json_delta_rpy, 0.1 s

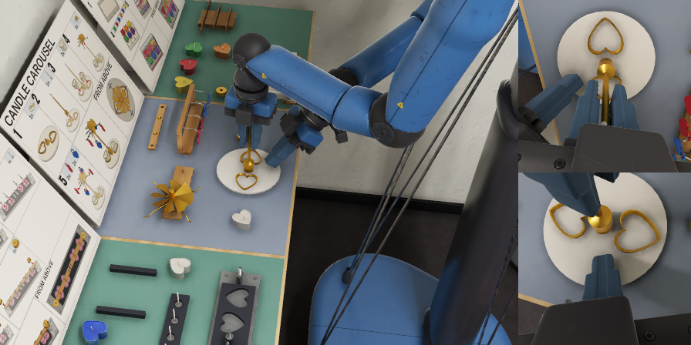R 370 -23 846, 57 25 -78, 41 -91 0, 0. L 420 -4 915, 0 0 -100, 97 -22 0, 15. Base. Camera 296 1131 1954, 6 -71 -70, -99 -12 3

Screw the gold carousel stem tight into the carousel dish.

{"left": {"rotation": {"roll": 0.0, "pitch": 0.0, "yaw": 12.4}}}
